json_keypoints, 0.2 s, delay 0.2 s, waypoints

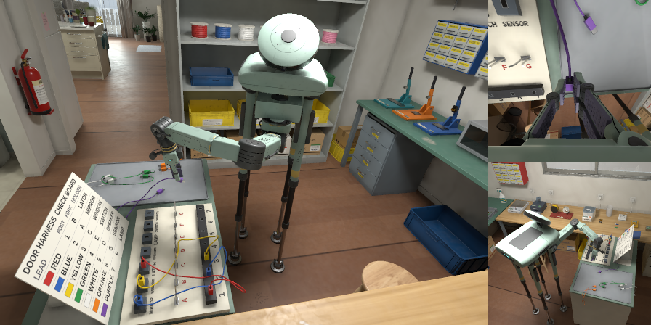R 431 -396 140, -13 12 -98, -94 -32 9, 13. Base. Camera 1381 -20 861, -84 -8 -54, -14 99 7
{"arm": {"points": [446.7, -411.1, 258.3, 446.3, -390.8, 138.9, 415.0, -401.3, 141.8]}, "base": [0.0, 0.0, 0.000]}

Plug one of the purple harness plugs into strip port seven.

{"arm": {"points": [446.9, -338.3, 258.7, 437.7, -348.8, 139.1, 418.1, -345.4, 142.0]}, "base": [-0.2, 0.2, 0.000]}
